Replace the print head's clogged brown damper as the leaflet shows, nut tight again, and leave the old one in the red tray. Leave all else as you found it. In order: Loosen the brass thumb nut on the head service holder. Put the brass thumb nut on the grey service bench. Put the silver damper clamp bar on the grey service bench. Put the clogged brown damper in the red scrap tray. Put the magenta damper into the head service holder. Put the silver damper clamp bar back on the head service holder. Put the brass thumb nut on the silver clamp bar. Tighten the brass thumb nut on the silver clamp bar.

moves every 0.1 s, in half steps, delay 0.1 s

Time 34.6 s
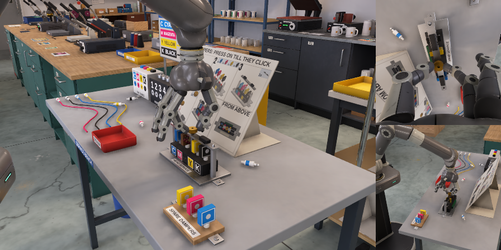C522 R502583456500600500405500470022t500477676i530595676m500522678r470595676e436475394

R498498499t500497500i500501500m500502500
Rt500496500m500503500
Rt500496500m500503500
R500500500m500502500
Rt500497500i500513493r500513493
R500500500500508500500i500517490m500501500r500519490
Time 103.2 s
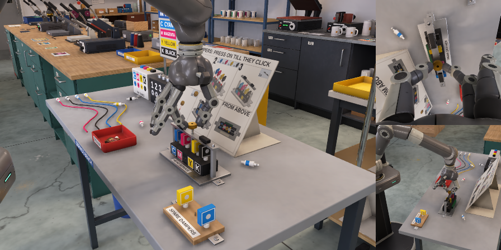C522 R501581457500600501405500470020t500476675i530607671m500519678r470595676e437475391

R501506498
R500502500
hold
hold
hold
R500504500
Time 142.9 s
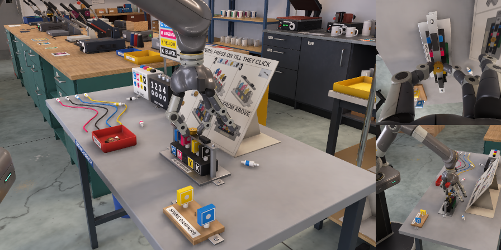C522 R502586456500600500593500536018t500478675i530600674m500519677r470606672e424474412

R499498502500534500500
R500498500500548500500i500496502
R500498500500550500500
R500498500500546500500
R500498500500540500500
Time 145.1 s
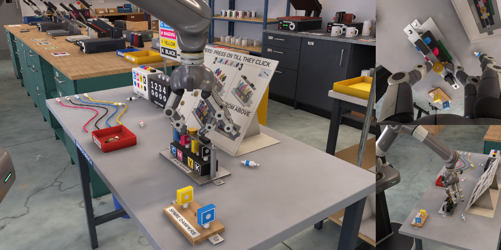C522 R502586456500600500599500487032t500471675i530608670m500527678r470612668e423475415

Ri500513490m500501500
R498490499t500491500i500511491m500509500r500505496
R498470499t500483500i500509493m500517500r500506495
R498454499t500483500m500517500
R493448496501502498500r500505496
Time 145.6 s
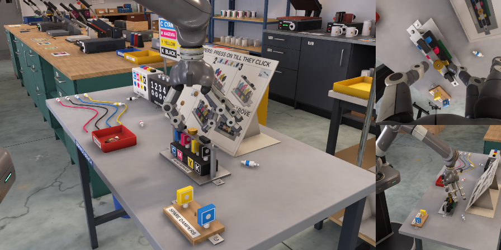C522 R502580456500600500599500487058t500459676i530624657m500540678r470618663e421473414

R488452492504508495500t500493500r500505496
R484460488512516490500
R478466485516522486500r500505496
R473468482518524486500
R471468481519524485500
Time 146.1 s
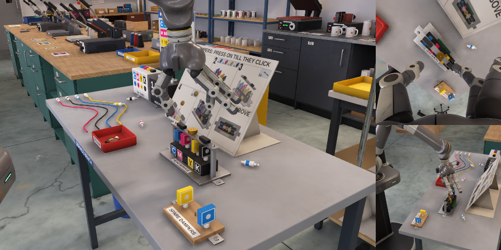C522 R497569453511599510596492472069t500453676i530625657m500545678r470624658e409464403

R472470480519526485500
R469470481519526485500r500502498
R471470481517524484500
R473472482516524486500
R475474483515522487500
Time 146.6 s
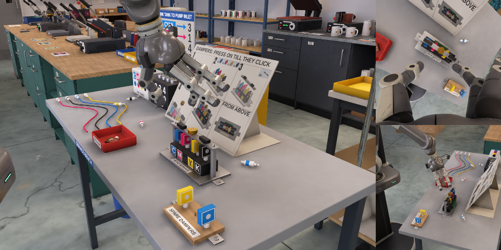C522 R490561448530593522584486448069t500452676i530625657m500545678r470623659e392457386

R479478488512518488500r500503497
R487486491508512493500
R491492496504506497500
R498498499501502498500
hold
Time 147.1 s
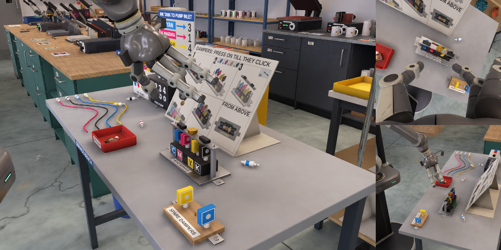C522 R487557446538589525577484438069t500452676i530625657m500545678r470622659e386456378

hold
hold
hold
hold
hold
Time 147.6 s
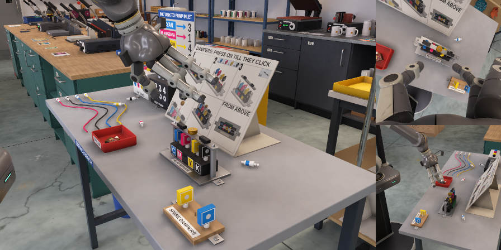C522 R487557446538589525577484438069t500452676i530625657m500545678r470622659e386456378

hold
hold
hold
hold
hold
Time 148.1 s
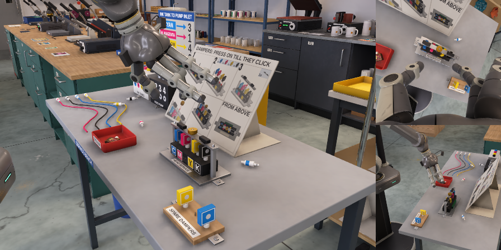C522 R487557446538589525577484438069t500452676i530625657m500545678r470622659e386456378

done
